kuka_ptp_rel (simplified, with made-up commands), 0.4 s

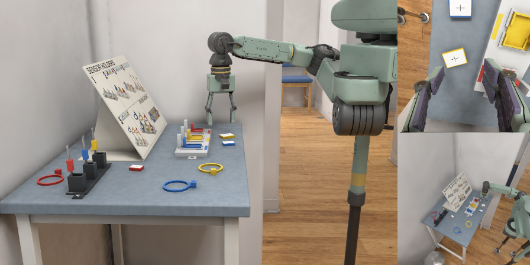R joints 111 105 -74 110 -70 100 -81, 487 -354 63, 0 -1 -100, 99 -12 0, 62. Torso joints 573. Base. Camera 869 892 369, -23 -94 -26, -97 24 -2

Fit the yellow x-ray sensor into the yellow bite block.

PTP_REL {A1 2.13, A2 -1.21, A3 0.90, A4 2.68, A5 -0.03, A6 0.30, A7 -13.03}
